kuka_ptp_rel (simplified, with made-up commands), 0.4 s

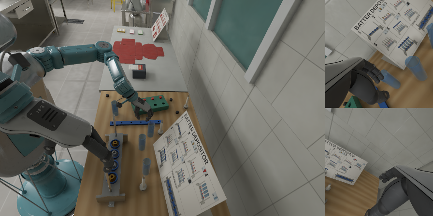R joints 121 31 -50 73 66 -114 32, 553 -250 542, 0 0 -100, 100 0 0, 96, tips 15 -12 123, 21 106 124, 4 106 125. L joints 94 52 -96 107 48 -65 71, 573 243 138, 1 0 -100, -100 -8 -1, 30, tips 15 -24 125, 24 -69 125, 7 -70 125. Torso joints 261. Base. Camera 707 -406 856, -4 73 -69, 98 16 11

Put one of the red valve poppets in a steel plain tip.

R: PTP_REL {A1 0.15, A2 -0.05, A3 0.00, A4 -0.17, A5 -0.01, A6 -0.03, A7 -0.09}
L: PTP_REL {A1 -0.79, A2 13.92, A3 -1.24, A4 -2.28, A5 8.65, A6 14.42, A7 -21.94}
L: GRIP(30.3)
